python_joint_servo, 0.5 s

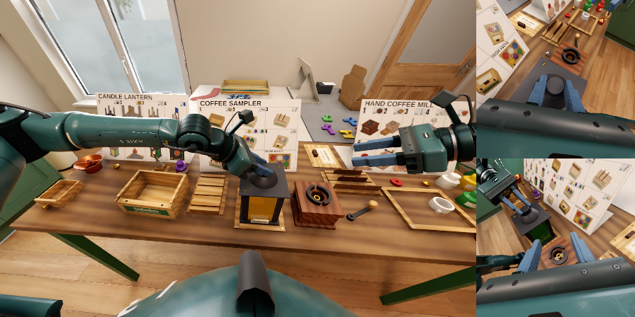R joints 73 89 -66 117 -50 51 -46, 430 -263 260, 40 74 -55, 88 -47 0, 55. L joints 95 37 -97 118 -101 35 16, 429 -43 201, 25 -74 -63, -95 -32 0, 32. Torso joints 384. Base. Camera 114 6 501, 76 5 -65, 7 -100 0
right.servo_j([1.272, 1.555, -1.153, 2.040, -0.875, 0.884, -0.800])
right.gripper.move(0.055)
left.servo_j([1.656, 0.651, -1.688, 2.061, -1.762, 0.609, 0.279])
left.gripper.move(0.032)
torso.move(0.384)
base.move(0.000, 0.000, 0.000)

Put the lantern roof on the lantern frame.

right.servo_j([1.271, 1.556, -1.153, 2.041, -0.875, 0.884, -0.800])
left.servo_j([1.631, 0.651, -1.699, 2.063, -1.803, 0.597, 0.293])
left.gripper.move(0.000)
